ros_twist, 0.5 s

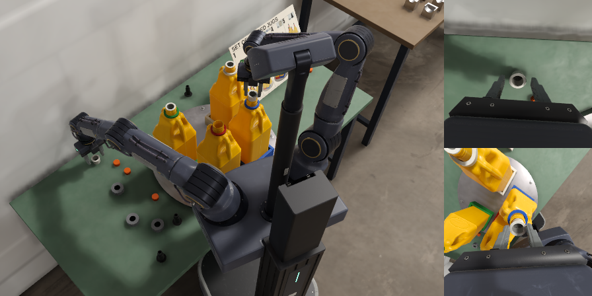R 351 -106 395, 0 0 -100, -52 -85 0, 36. L 601 482 21, 0 0 -100, 30 -95 0, 56. Base. Camera -622 457 1620, 53 -24 -81, -42 -91 0

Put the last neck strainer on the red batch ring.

right_twist: {linear: {x: 0.001, y: 0.000, z: -0.024}, angular: {x: 0.00, y: 0.00, z: 0.00}}
right_gripper: {position: 0.026}
left_twist: {linear: {x: 0.000, y: 0.000, z: 0.000}, angular: {x: 0.00, y: 0.01, z: 0.00}}
left_gripper: {position: 0.016}
cmd_vel: {linear: {x: 0.000, y: 0.000}, angular: {z: 0.000}}
